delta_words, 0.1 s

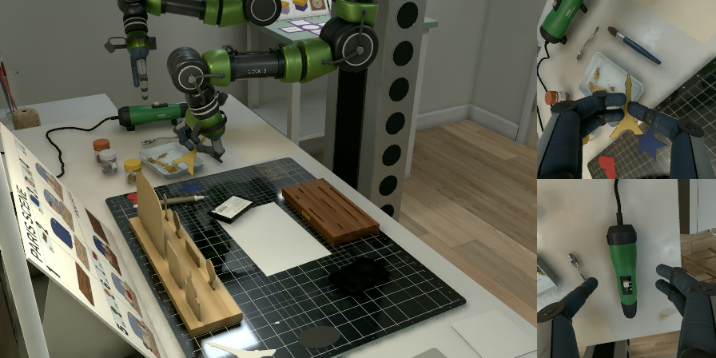R -338 523 1493, 0 100 0, -29 0 96, 80, tips 0 -49 146, 12 48 146, -12 48 146. L -163 566 1201, -28 80 52, 82 49 -31, 2, tips 0 10 130, 12 -9 130, -12 -9 131. Base. Camera 634, 0 47 88, 100 0 0

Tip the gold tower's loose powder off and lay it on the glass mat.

R right 0 open 1t500501500i500499501m500499501 L right 3 near 3 ccw 5 tipright 1 close 2t500495497i500502499m500504498 B500500500
